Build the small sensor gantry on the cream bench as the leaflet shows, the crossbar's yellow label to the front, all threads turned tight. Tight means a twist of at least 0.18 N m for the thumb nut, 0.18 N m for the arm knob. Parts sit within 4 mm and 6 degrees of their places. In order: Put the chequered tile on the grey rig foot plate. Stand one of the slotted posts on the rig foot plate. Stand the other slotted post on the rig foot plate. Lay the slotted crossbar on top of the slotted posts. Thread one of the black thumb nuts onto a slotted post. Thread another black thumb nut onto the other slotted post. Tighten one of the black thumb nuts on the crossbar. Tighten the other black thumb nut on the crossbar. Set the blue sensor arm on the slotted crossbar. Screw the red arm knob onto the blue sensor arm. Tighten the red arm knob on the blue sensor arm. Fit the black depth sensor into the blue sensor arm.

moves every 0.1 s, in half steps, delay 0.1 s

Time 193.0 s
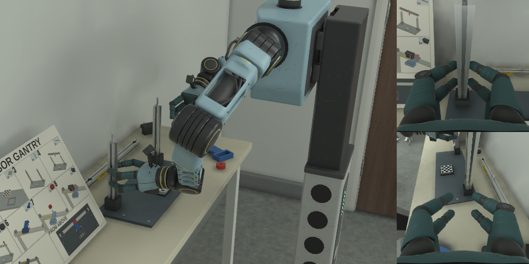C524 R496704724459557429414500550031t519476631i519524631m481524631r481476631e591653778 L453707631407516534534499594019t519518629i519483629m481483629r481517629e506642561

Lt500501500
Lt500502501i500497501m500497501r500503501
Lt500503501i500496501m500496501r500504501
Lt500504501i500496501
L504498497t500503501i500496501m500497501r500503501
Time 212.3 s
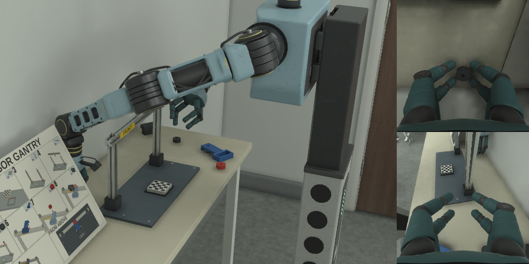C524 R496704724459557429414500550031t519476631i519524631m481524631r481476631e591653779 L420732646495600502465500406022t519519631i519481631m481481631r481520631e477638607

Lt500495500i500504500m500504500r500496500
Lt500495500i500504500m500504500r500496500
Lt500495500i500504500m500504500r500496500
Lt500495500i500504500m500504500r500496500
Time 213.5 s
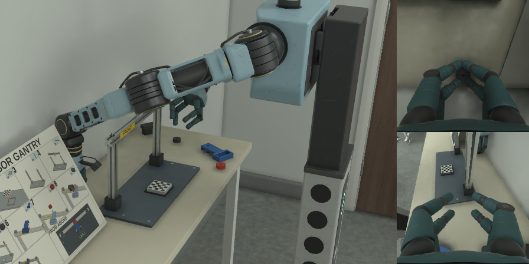C524 R496704724459557429414500550031t519476631i519524631m481524631r481476631e591653779 L420732646495600502465500406000t519506632i519492632m481492632r481512631e477638607

L501500498t500490495i500513493m500513493r500485494
Lr500486494
Li500513494r500488495
hold
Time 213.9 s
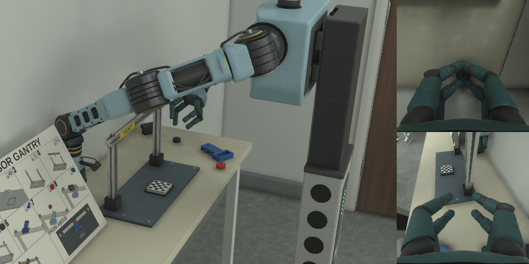C524 R496704724459557429414500550031t519476631i519524631m481524631r481476631e591653779 L419732646495600502465500406000t520502630i519495630m481494630r481506630e477638607

Lt499494497
hold
hold
L503472499
L504444497e490460472
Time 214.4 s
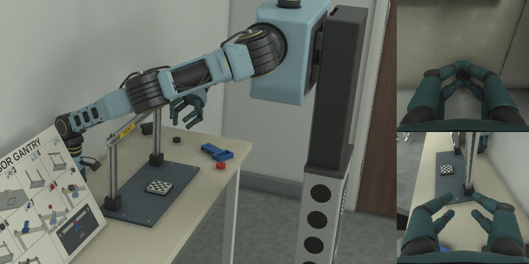C524 R496704724459557429414500550031t519476631i519524631m481524631r481476631e591653779 L419732646495600502465500406000t520502630i519495630m481494630r481506630e477638607

L505410498
L508388498
L511370497
L516358495
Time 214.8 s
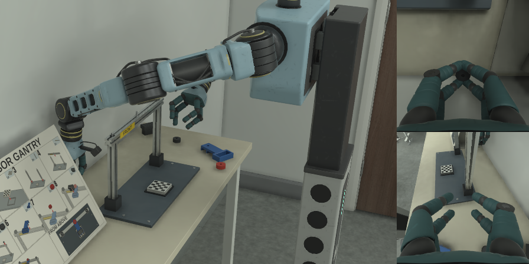C524 R496704724459557429414500550031t519476631i519524631m481524631r481476631e591653778 L420718646494600502465500406000t520502630i519495630m481494630r481506630e475630601

L523352492
L533350491
L546350487501498498500
L558354482499492497500
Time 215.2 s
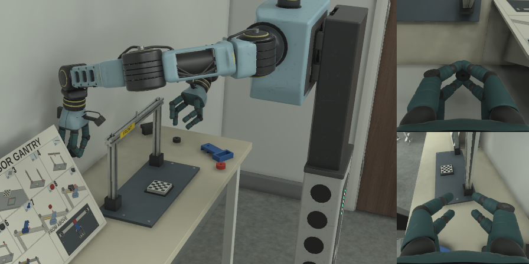C524 R496704724459557429414500550031t519476631i519524631m481524631r481476631e591653778 L425691644494600502466500406000t520502630i519495630m481494630r481506630e477616588

L575364476499476497500
L590378465498460495500e536454435
L601398458498440492500e542466432
L606422449499430490500e551474430
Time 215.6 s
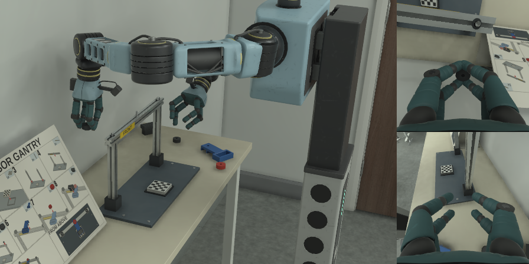C524 R496704724459557429414500550031t519476631i519524631m481524631r481476631e591653778 L435673641495600501479500402000t520502630i519495630m481494630r481506630e481610579

L596446450499438490500
L578464454500454491500
L551480469
L528490483500486496500
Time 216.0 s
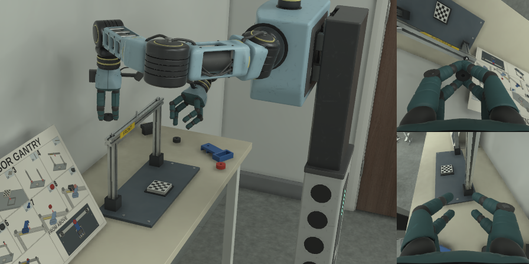C524 R496704724459557429414500550031t519476631i519524631m481524631r481476631e591654779 L450664633498600500511501401000t520502630i519495630m481494630r481506630e489607568

hold
hold
hold
hold
